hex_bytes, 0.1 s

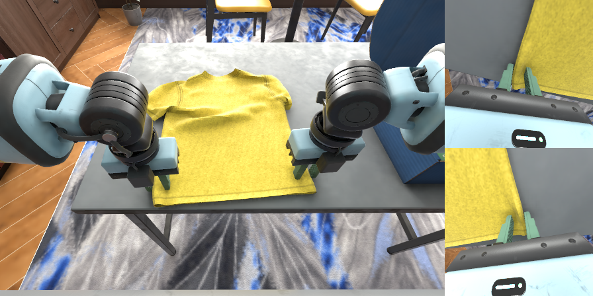R 176 401 224, 1 100 1, 99 -1 10, 24. L -131 401 197, 0 100 0, 100 0 9, 24. Base. Head 0 54. Camera 415, 0 81 58, 100 0 0

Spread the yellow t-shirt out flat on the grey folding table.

80080180081180781BDF4800800800800800800DE4800800800800800
